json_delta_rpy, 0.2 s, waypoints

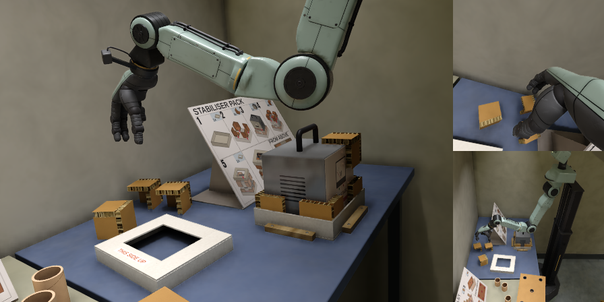R 654 81 226, 1 11 -99, 93 -38 -3, 95, tips 20 -1 149, 30 113 150, 8 113 150, -13 48 79. Base. Camera -9 681 354, 53 -82 -22, -85 -52 -10

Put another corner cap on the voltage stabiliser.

{"arm": {"position": {"x": 16.0, "y": -23.5, "z": -27.7}, "rotation": {"roll": 1.8, "pitch": 0.0, "yaw": -13.2}, "thumb": {"thumb_x": 0.1, "thumb_y": 0.1, "thumb_z": 0.0}, "index": {"index_x": 0.0, "index_y": -0.4, "index_z": -0.1}, "middle": {"middle_x": 0.0, "middle_y": -0.4, "middle_z": 0.0}, "ring": {"ring_x": 0.0, "ring_y": -0.2, "ring_z": -0.5}}, "base": {"forward": 0.5, "left": 0.0, "turn_left": 0.0}}
